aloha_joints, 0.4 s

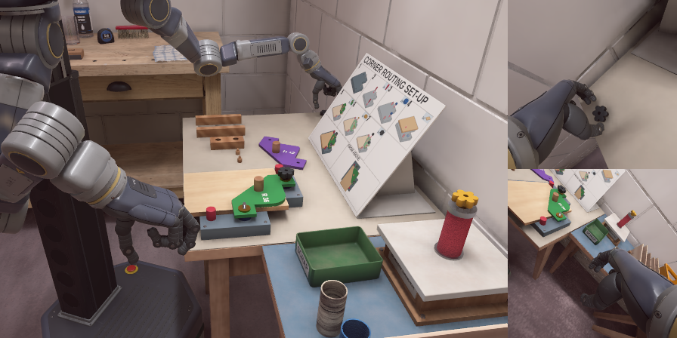R joints 72 45 -38 92 67 -105 -49, 426 -401 150, 0 0 -100, 75 66 0, 56, tips 14 12 124, 24 82 125, 6 83 125, -10 40 66, -22 39 59. L joints 69 54 -53 58 47 -59 -12, 534 576 44, 0 0 -100, -96 -29 0, 49, tips 15 -15 124, 23 -79 126, 6 -79 125, -10 -40 66, -22 -39 60. Torso joints 572. Base. Camera 707 -834 572, -26 83 -49, 95 30 2
[1.211, 0.941, -0.917, 1.010, 0.828, -1.038, -0.206, 0.51, 0.015, -0.015, 0.124, 0.023, -0.079, 0.126, 0.006, -0.079, 0.125, -0.010, -0.040, 0.066, -0.022, -0.039, 0.060, 1.265, 0.789, -0.668, 1.609, 1.162, -1.827, -0.856, 0.58, 0.014, 0.012, 0.124, 0.024, 0.082, 0.125, 0.006, 0.083, 0.125, -0.010, 0.040, 0.066, -0.022, 0.039, 0.059, 0.572, 0.000, 0.000, 0.000]

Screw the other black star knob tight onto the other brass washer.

[1.200, 0.912, -0.916, 0.971, 0.817, -0.987, -0.227, 0.52, 0.015, -0.015, 0.124, 0.023, -0.079, 0.126, 0.006, -0.079, 0.125, -0.010, -0.040, 0.066, -0.021, -0.039, 0.059, 1.265, 0.789, -0.668, 1.609, 1.163, -1.827, -0.857, 0.58, 0.015, 0.011, 0.124, 0.024, 0.083, 0.125, 0.006, 0.083, 0.126, -0.010, 0.041, 0.066, -0.021, 0.039, 0.059, 0.572, 0.000, 0.000, 0.000]
